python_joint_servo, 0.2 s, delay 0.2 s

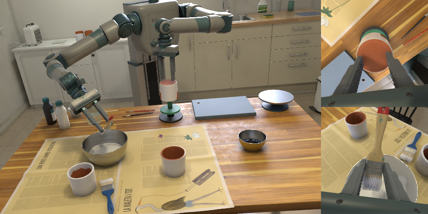R joints -28 69 28 99 -89 45 -12, 558 -626 162, 73 22 -65, 14 -97 -18, 39. L joints 88 -10 -85 95 -91 95 40, 432 -204 235, 0 0 -100, -91 -41 0, 52. Torso joints 707. Base. Camera 1591 -987 731, -77 48 -43, 56 82 -9
right.servo_j([-0.486, 1.210, 0.483, 1.732, -1.556, 0.781, -0.207])
right.gripper.move(0.039)
left.servo_j([1.542, -0.177, -1.479, 1.665, -1.596, 1.663, 0.695])
left.gripper.move(0.052)
torso.move(0.707)
base.move(0.000, 0.000, 0.000)

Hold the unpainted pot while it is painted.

right.servo_j([-0.521, 1.063, 0.548, 1.852, -1.469, 0.764, -0.033])
right.gripper.move(0.000)
left.servo_j([1.542, -0.177, -1.484, 1.658, -1.588, 1.662, -0.220])
torso.move(0.709)
